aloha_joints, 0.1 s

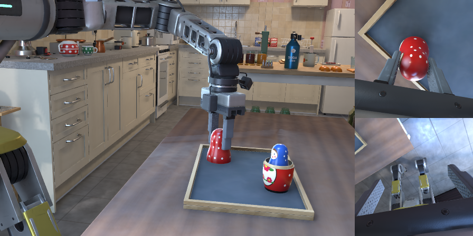R joints 131 32 -101 98 -54 97 -115, 387 -113 1148, 0 0 -100, 0 -100 0, 110. L joints 96 72 -112 107 -93 74 -87, 396 359 854, -1 0 -100, 85 -53 -1, 44. Torso joints 386. Base. Camera 714 -420 1104, -47 85 -23, 87 49 3
[1.684, 1.260, -1.963, 1.865, -1.617, 1.295, -1.522, 0.40, 2.293, 0.558, -1.764, 1.705, -0.943, 1.693, -2.016, 1.00, 0.386, 0.000, 0.000, 0.000]

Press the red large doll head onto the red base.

[1.684, 1.264, -1.963, 1.873, -1.626, 1.290, -1.517, 0.31, 2.293, 0.558, -1.764, 1.705, -0.943, 1.693, -2.016, 1.00, 0.386, 0.000, 0.000, 0.000]
